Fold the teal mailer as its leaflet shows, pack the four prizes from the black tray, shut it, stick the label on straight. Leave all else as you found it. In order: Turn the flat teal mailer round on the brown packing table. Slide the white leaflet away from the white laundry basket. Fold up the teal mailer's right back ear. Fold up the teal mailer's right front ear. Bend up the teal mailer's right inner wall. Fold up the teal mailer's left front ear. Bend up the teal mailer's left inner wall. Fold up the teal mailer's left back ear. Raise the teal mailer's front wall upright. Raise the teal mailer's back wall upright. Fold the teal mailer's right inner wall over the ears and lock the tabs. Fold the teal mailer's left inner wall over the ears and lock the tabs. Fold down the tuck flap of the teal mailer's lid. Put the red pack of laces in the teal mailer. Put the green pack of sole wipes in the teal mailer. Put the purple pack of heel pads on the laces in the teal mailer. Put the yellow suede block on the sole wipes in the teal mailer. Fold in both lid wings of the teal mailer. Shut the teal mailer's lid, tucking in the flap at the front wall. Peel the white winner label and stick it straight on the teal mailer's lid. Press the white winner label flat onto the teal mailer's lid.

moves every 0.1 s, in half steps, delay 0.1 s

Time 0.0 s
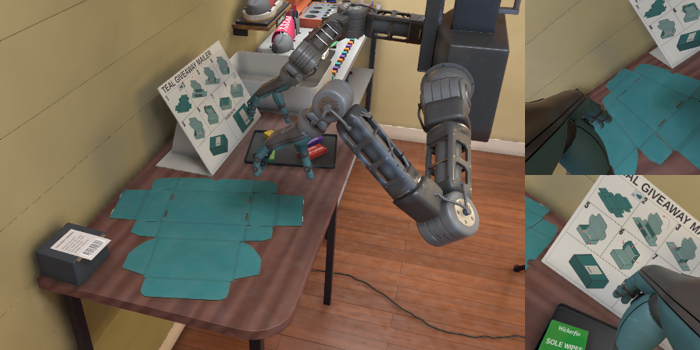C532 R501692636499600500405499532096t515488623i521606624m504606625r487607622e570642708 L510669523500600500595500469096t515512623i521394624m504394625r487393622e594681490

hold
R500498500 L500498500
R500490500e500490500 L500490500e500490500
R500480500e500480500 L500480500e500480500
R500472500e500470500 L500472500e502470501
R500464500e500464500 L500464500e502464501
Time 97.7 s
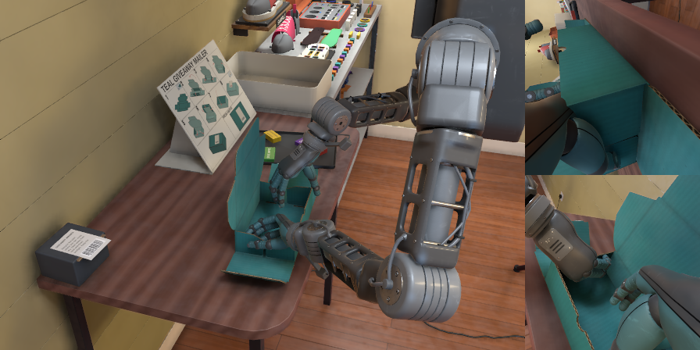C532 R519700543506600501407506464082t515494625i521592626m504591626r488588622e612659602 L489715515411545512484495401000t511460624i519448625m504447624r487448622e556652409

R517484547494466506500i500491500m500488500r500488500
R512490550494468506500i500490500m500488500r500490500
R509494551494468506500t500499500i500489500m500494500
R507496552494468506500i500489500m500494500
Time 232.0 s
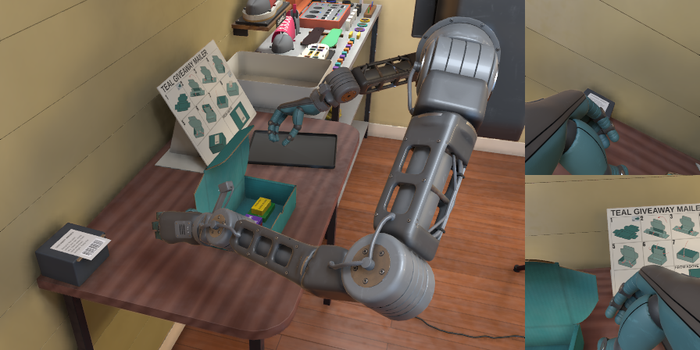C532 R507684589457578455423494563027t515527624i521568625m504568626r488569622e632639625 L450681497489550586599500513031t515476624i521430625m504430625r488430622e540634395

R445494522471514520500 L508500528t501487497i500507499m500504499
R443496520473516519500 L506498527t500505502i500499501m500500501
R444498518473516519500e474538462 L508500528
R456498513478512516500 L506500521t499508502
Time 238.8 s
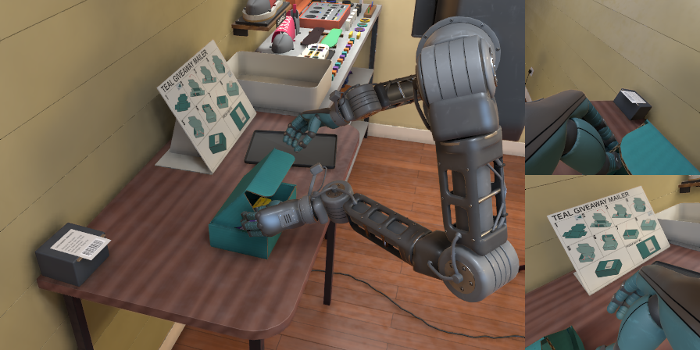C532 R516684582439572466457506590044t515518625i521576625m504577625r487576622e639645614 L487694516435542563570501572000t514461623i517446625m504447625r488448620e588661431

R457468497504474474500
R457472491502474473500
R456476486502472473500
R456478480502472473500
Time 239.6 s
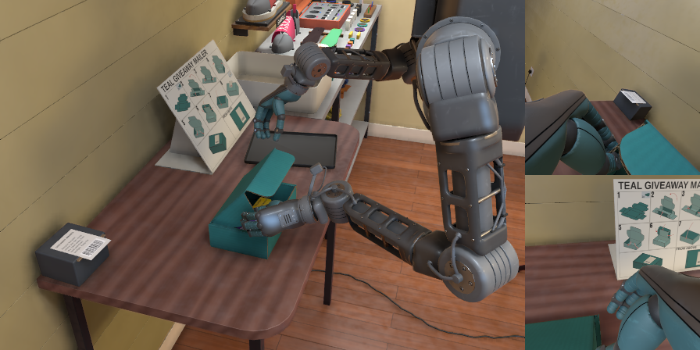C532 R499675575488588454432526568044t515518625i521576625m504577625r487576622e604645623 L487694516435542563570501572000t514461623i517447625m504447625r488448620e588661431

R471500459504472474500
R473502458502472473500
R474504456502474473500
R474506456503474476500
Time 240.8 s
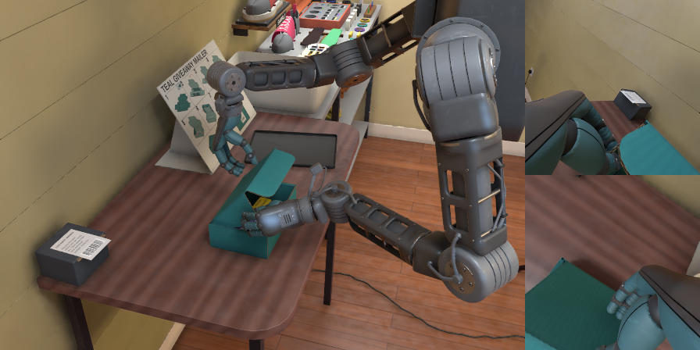C532 R485682548561575475430566527044t515518625i521576625m504577625r487576622e554636599 L487694516435542563570501572000t513461623i517447625m504447624r488448620e588661431

R502530501500500500500e499496504
R501528503e501498504 Lt500485495i503516493m500503499
R501518503e501498504 Lt500494498i502507498m500501500
L500502506500504500500t500501500i499499500m500499500r500499500
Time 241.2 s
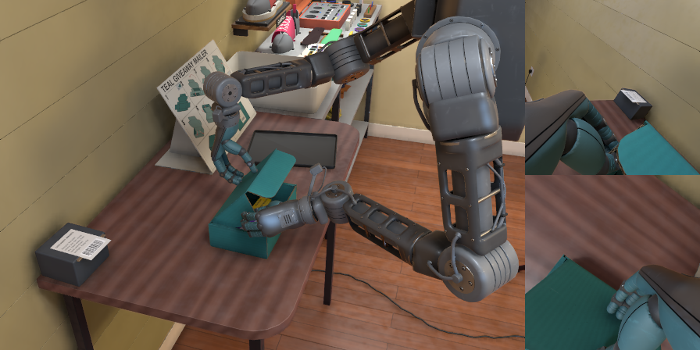C532 R484688548562574476431567527047t514515625i521576625m504577625r487576622e552634598 L487695516435542563570500572000t513462624i520447625m504447625r488448620e588661431

Lt499502500i497498500m500497500r500497500
Rt501504499 Lt500504500i497496500m500495500r500495500
Lt501509500i500491500m500489500r500490501
Rt501504499 Lt501507500i502490499r500490501
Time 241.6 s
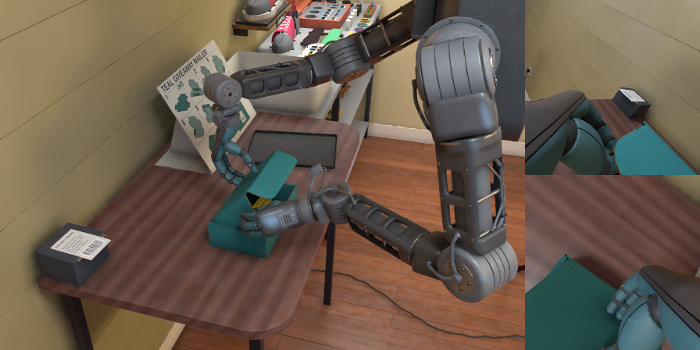C532 R485688548562574475431567527045t515516624i521576625m504577625r487576622e552634598 L487695516436542564571500571007t513465624i516442625m504443625r488445620e587661431

R503504499t501503500 Li502493500
L504502499t501501500i503498500m500498500r500496501
L531502482
L566502462
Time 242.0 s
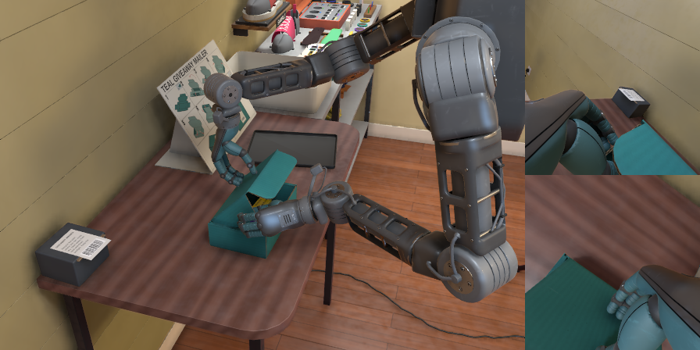C532 R485688548562574475431567527043t515518624i521576625m504577625r487576622e552634598 L488695516436542564571501570021t514471624i520434625m504435625r488435621e587661431

L592496456
L597488466t500498501i501502501m500503501r499503500
L590482493494504494500t500496501i501504501m500504501r499505500
Rt500500501 L581480521485508487500i500505500m500505500r500505500
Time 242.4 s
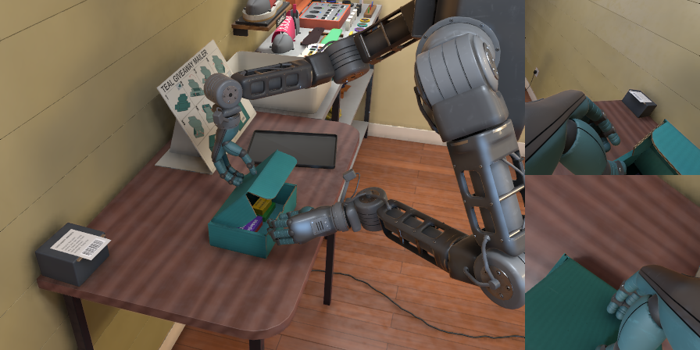C532 R485688548562574475431567527043t515519624i521576625m504577625r487576622e552634598 L507693508437543564571501570019t515470624i521436626m504436625r487436622e599654420

R507506498503500505500 L559478552482510484500t500495500i500507500m500506500r500505500e526498523
R514510496505500512500 L533476573482512484500t500494500i500507500m500506500r500505500
R519514493506500514500t501500500 L511474585480514483500t500494500i500506500m500505500r500505500e490530566
R521514494506500514500 L501476589480512483500t500495500i500507500m500506500r500505500e455540563
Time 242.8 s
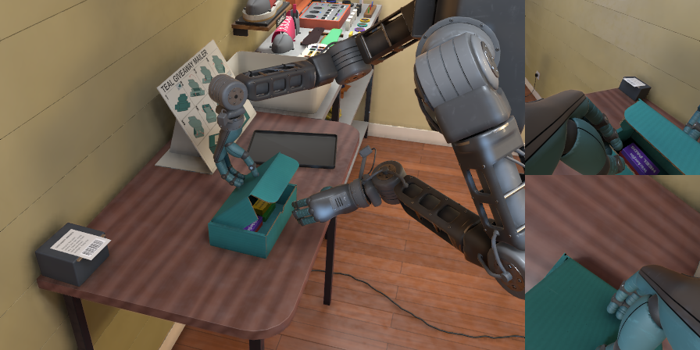C532 R486690548558578477427563528043t515518625i521576625m504577625r487576622e553635600 L518689520448559562577501564005t515464625i521444626m504443626r487443622e605653425

R514510494503500511500 L498484560487508489500t500494500m500506500r500505500e452530539
L499494523t501495498i500505498m500502499r500504500e477512514
Rt500499500 L503502499499502497500t501487496i499508497m500504498
L501500498t502484494i499510496m500504498
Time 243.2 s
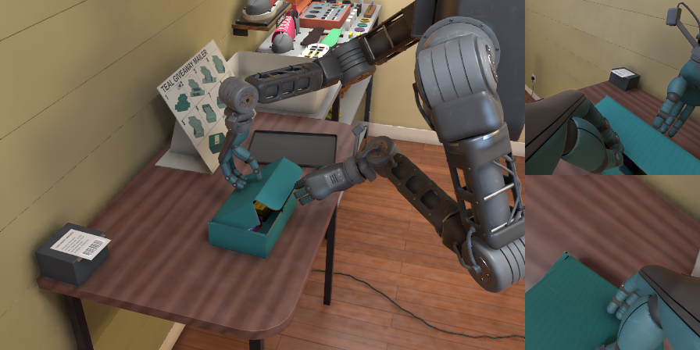C532 R488691547554582478424558529043t515518625i521576625m504577625r487576622e557637602 L519687530455567559580501560000t515459624i521449626m504449625r487449622e598659434

Lt501493498i499505499m500502500
L500502500t501497499i499504499m501500500
R502502501 L481516509t501498499i500503499e467512504
R504502501502498501500 L458534520502498501500t501498499e429524511
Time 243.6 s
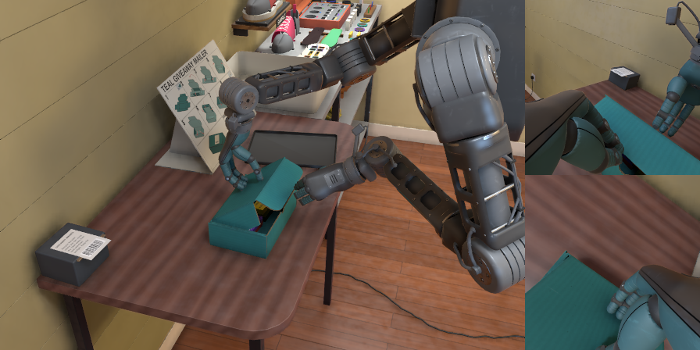C532 R488691547554582478424558529044t515518624i521576625m504577625r487576622e557637602 L518687530456567559580500560000t514457624i521448626m504450625r487449622e598659434

R503502503 L449540524i500502499m500501500e419522512
R504504501501500503500 L457538518e441514513
R506506500t499498500 L457528516500500500500t501496499i500499500e461510517
R505504497501500504500t499498500 L460524515
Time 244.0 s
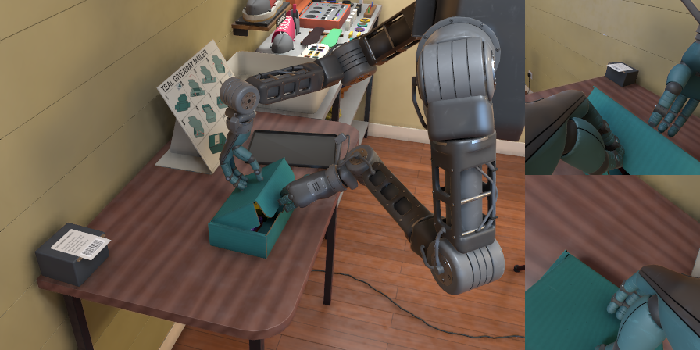C532 R488691547553582479423557529043t516518624i521576625m504577625r487576622e557637603 L508695535455567559580500561000t514460625i521452625m504450625r487449622e584663436

R510508495504500514500t498498500 L474518509
R516514495509500524500 L493516502i501497501
R523522493512500529500t499498500 L509512497t501495499
R525526493513500531500 L518506495
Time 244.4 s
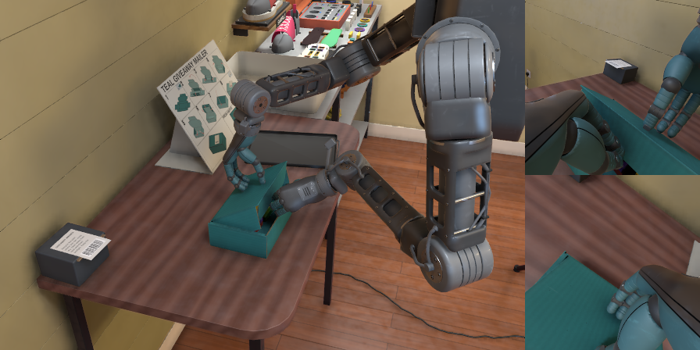C532 R489693547543589483417546532044t516518624i521576625m504577625r487576622e560639605 L504699536455567559580500561000t514461625i521453625m504450625r487449622e581664439

R518522495507500523500 L516502497t501496499i501497501
R511512497 Li500496501
R504508499501498503500
Rt498497501 Li501496501
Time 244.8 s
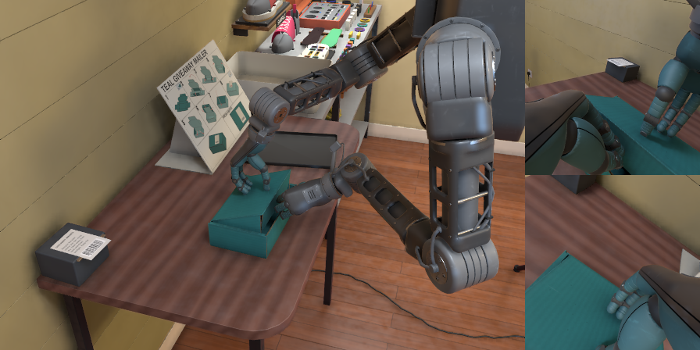C532 R491696546531594487412533533043t516518624i521576625m504577625r487576622e565641608 L507700535455567559580500560000t513461625i521453625m504450625r487449622e582663438

R504506499502500501500 Lt501496498
hold
hold
R506510500503500505500t498496500 L502496501t501494498i501496501
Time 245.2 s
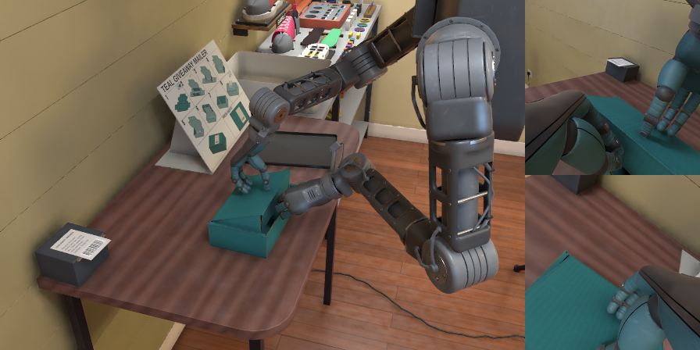C532 R491696546531594488412533533043t515518624i521576625m504577625r487576622e565641607 L507700535455567559580500560000t513461624i521453624m504450625r487449622e582663438

R511516499506500514500 L504496499
R516522497509500519500 L521490494
R516526497509500524500 L538484487
R514526496509500524500 L536482474
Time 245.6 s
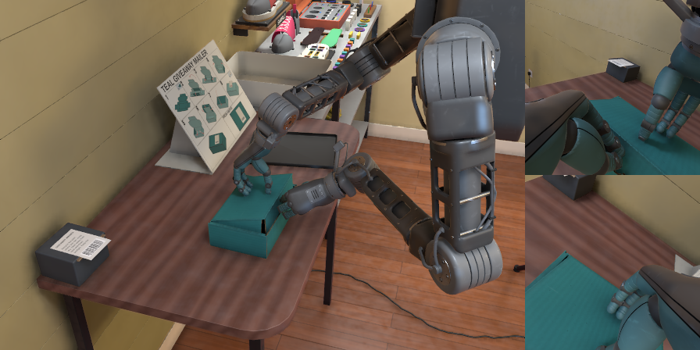C532 R492698545521597492409522535044t515517624i521576625m504577625r487576622e567642608 L510699534455567559580500560000t513461624i522452625m504450625r487449622e584663437

R514522496507500523500 L521486459e509488457
R511520497508500521500 L507484452
R509520499509500519500 L503484451
R507518498506500514500e510504503 L505484451
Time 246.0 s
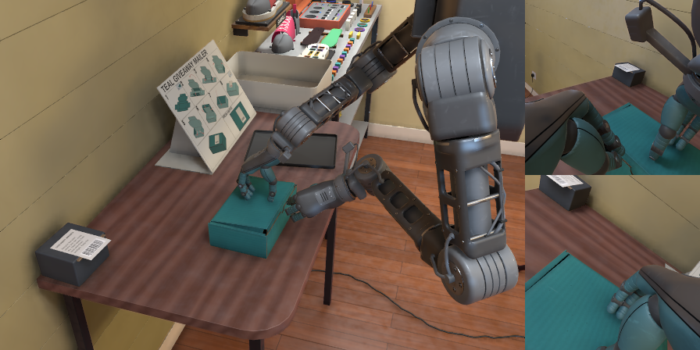C532 R493702545506600497407507536044t515517624i521576625m504577625r487576622e572645609 L513696527455567559580500561000t513460624i522452625m504450625r487449622e587661428

R504516499 L503486451
R502516501m500499500 L501490465
R504520501t500499501
R506518502 L503500499
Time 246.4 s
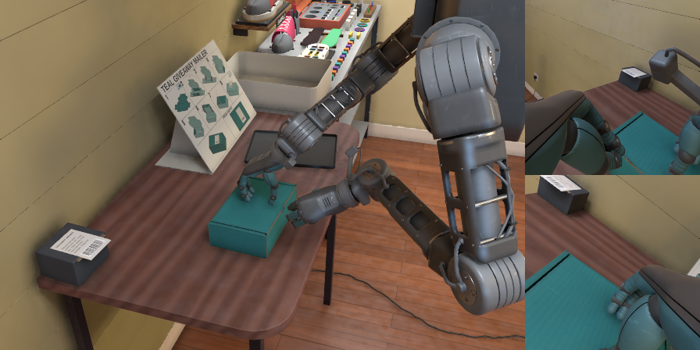C532 R493704545500600499407500536046t513515624i521576625m504576625r487576622e573645609 L513693517455567559580500560000t513460624i522452625m504450625r487449622e588657419

Rt502505499i500499500
Rt501503500i500501501
Li500498500
Rt500499500m500501501
hold
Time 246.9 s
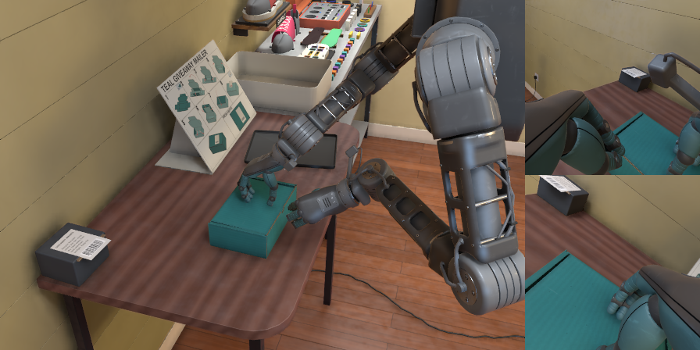C532 R493704545498600500407499536043t515518625i521575625m504576625r487576622e573646609 L514693517455567559580500560000t513460624i522452625m504450625r487449622e588657419

Rm499501501
L503500497
Ri500502501
Ri500502500m500502501
hold
Ri501503500
R506504502t501492500i501511500m500511501r500508500 L492500491497502503500t501496499i501496501r500499500
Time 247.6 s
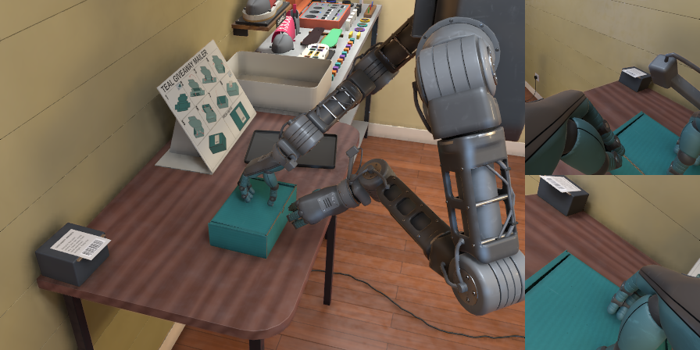C532 R493704545498600500406498535044t514517624i521576625m504576625r487576622e573646609 L514693516455567559580500561000t513460624i522452625m504450625r487449622e588657418

R506474502t501484500i501523499m500520500r500517500 L466500460486508510500t501502499i502489502m499495500r500495500
R500450506499496497500t500506500i500498501m500497501r500495500 L439498435478514518500t500511500i501484501m500491499r500489500e450478440
R492458512498480499500t500509500i499489500m500488500r500488500 L419496432474516521500t500516500i502481501m500484500r500485500e438474438
R491484522498468499500t500512500i499488500m500488500r500489499 L411498443474516521500t500513501i499487499e437476453
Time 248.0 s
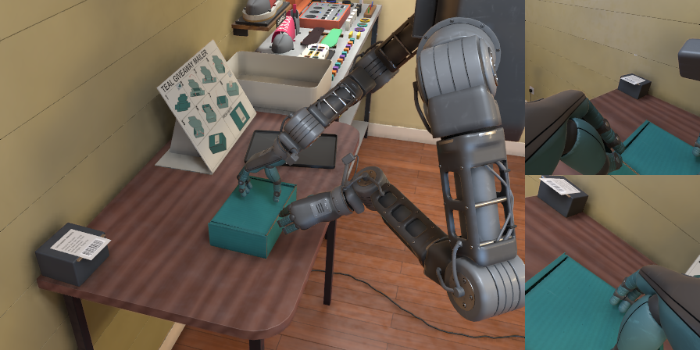C532 R494699545500600500406500534066t515508625i522590625m504588626r487586622e573644611 L507693509453569555582512555003t514463623i523444627m504446625r487444622e582654412

R493496527498464499500t500505500i500494500m500493499r500495499 L409502457472516521500t501506500i499493499e439482468
R492498525498462499500t500503500i500495500m500496499r500498500 L402504465472516521500t501501500e439488481
R490496524498462499500t500502500i500494500 L398506472474516523500i499500499e440492490
R492498525496462499500t500504499i500497499m500498499 L398506478474516523500e440494498
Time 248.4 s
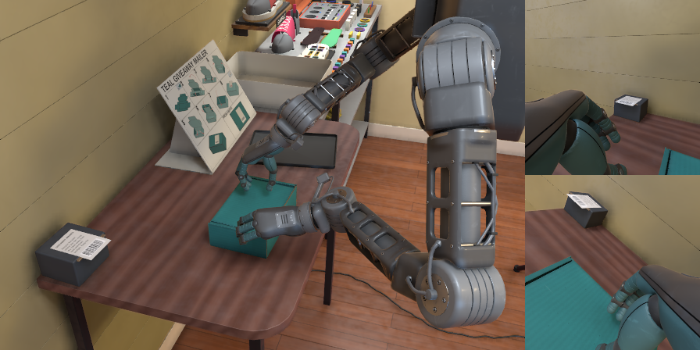C532 R493697550500600499400500509039t515520625i521575626m504573625r487573621e575638620 L486693499448571548584535540027t514475624i522432626m504433625r487433622e569650404

R492498525496462499500t500501500i500498500m500499500 L397506486474516521500i500501500e439496506
R492498525498464499500 L396506492474516521500t500499500e441498515
R492496525498464499500 L396508497472516521500t501499500i500501500e443500522
R492498525498462499500 L398510497472516521500e442500526
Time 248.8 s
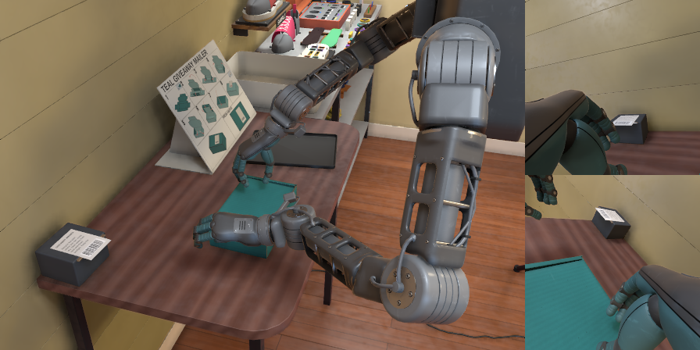C532 R491696555502600497402501481034t515522625i521572626m504571625r487572622e576631627 L463694495441570541580556522027t514474624i522432625m504433625r487433622e555649405

R492498525498462499500 L398508499474516521500e440500529
R492500525497462497500 L396508498474516521500
R492498525497462497500 L396510498474516521500
R492498527498464499500 L396510498474516521500
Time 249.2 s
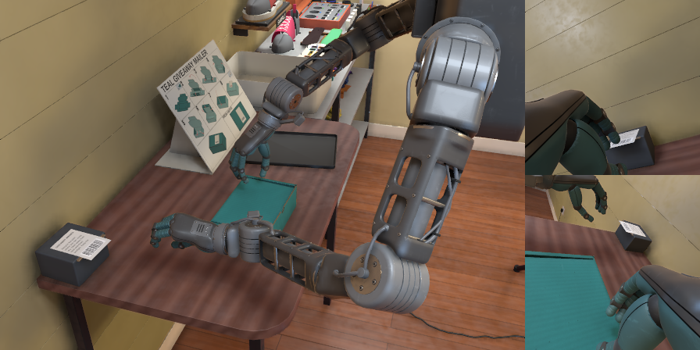C532 R490696560504600496411502454034t515522625i521571626m504571625r487572622e574623632 L440695495434567534571570500026t515474624i521433625m504433625r487433622e543649412

R492498525498464499500 L396510497473516519500
R493498523498462499500 L409508496476514516500
R493496523498462499500 L449504496486508510500
R493498523496462499500
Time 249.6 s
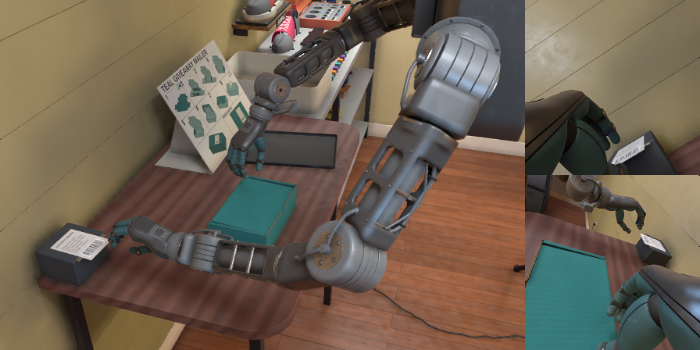C532 R488695566505600496427501431034t515522625i521571626m504571625r487572622e572618634 L417696495428562530558578478026t515474624i521433625m504433625r487433622e528647422

R495498522496462499500 L504504499
R493498523498462499500
R490496524498462499500
R494498519498466499500
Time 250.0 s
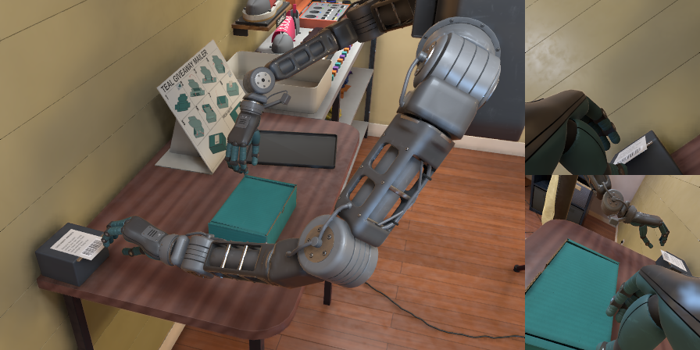C532 R486694571507600496450500414034t515522625i521571626m504571625r487572622e569618632 L416697495427562530557579476026t515474624i521433625m504433625r487433622e527646423

R498500512498480499500
hold
hold
hold
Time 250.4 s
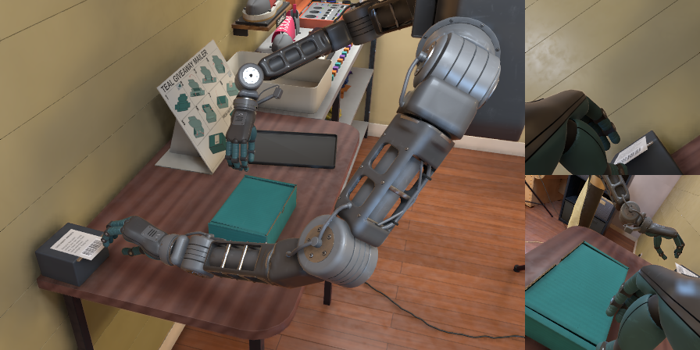C532 R486694574508600496464499407034t515522625i521571626m504571625r487572622e567619630 L416697495427562530557579476026t515474624i521433625m504433625r487433622e527646423

hold
hold
L497500501
hold
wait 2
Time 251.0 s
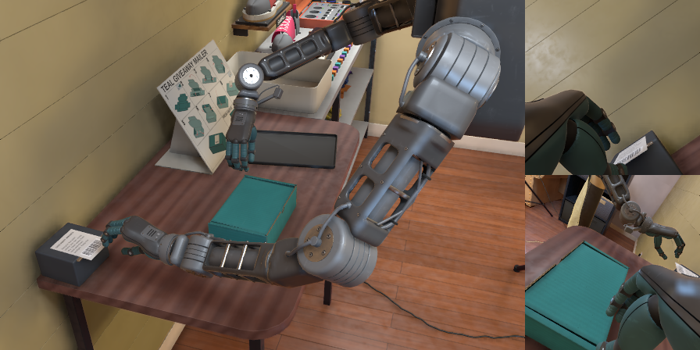C532 R486694574508600496464499407034t515522625i521571626m504571625r487572622e567619630 L415697495427562530557579476026t515474624i521433625m504433625r487433622e527646424

L472526510500498500500
L443548520t500497500i500502500m500502500r500502500
L437532526t500496500m500501500
L450510520i500504500m500504500r500505500
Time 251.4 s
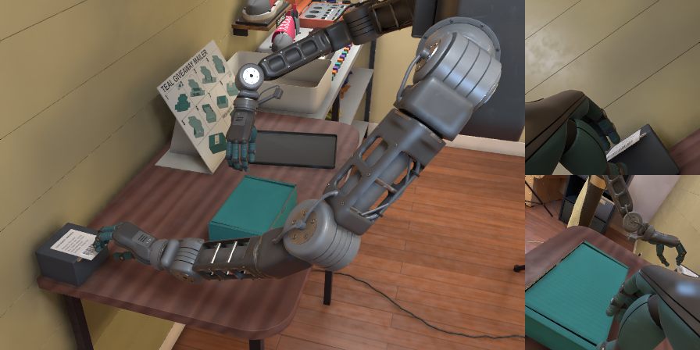C532 R486694574508600496464499407034t515522625i521571626m504571625r487572622e567619630 L408702498427561530556579477023t515472624i521434625m504434625r487434622e521646433

L472502508t500497500i500505500m500505500r500505500
L491498503t500497500r500505500
Li500505500m500505500r500505500
L501500498t500497500i500505500m500505500r500505500
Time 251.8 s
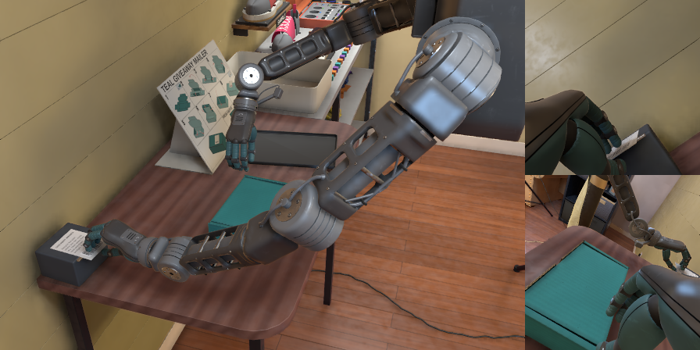C532 R486694574508600496464499407034t515522625i521571626m504571625r487572622e567619630 L403702500427561530557579477014t515468624i521439625m504439625r487439622e516643443

L501498498i500505500m500505500r500506500
Lt500497500i500505500m500505500r500506500
L500498500t500497501i500505500m500505500r500505500
Lt500497501i500505500m500505500
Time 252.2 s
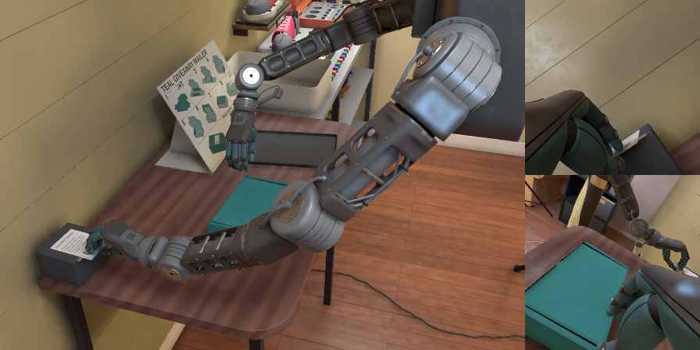C532 R486694574508600496464499407034t515522625i521571626m504571625r487572622e567619630 L403702500427561529557579477006t515465624i521445626m504445625r487447622e516643442

Lt500495500m500501500
R498500499 L497498501t500492499i499502499
Lt501489497i499505498m500503498r500505500
Lm500504498
